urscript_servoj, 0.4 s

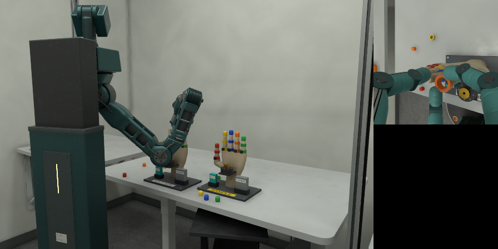R joints 73 40 119 105 -107 160, 352 -234 271, 51 38 -77, -62 -46 -64, 21, tips 0 -16 150, 18 10 152, -17 10 152. Torso joints 516. Base. Camera -947 -744 459, 93 34 -14, 34 -94 0
servoj([1.2697, 0.6967, 2.0822, 1.8301, -1.8606, 2.7844])
rq_move(218)
set_thumb([0.000, -0.016, 0.150])
set_index([0.018, 0.010, 0.152])
set_middle([-0.017, 0.010, 0.152])
set_torso([0.516])
set_base([0.000, 0.000, 0.0000])

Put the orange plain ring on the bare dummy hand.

servoj([1.2735, 0.6818, 2.0775, 1.8280, -1.8667, 2.7652])
rq_move(244)
set_index([0.011, 0.006, 0.149])
set_middle([-0.011, 0.006, 0.149])
set_base([0.000, 0.000, 0.0005])
